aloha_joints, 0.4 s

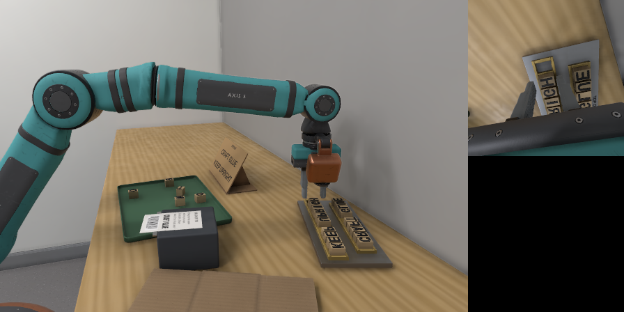R joints 21 31 66 0 82 97, 901 -316 873, 0 0 -100, 88 -47 0, 35. Base. Camera 376 -931 1191, 43 86 -27, 89 -45 -2
[0.360, 0.539, 1.159, -0.001, 1.438, 1.700, 0.32, 0.000, 0.000, 0.000]

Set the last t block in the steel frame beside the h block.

[0.325, 0.419, 1.314, 0.000, 1.406, 1.466, 0.32, 0.000, 0.000, 0.000]
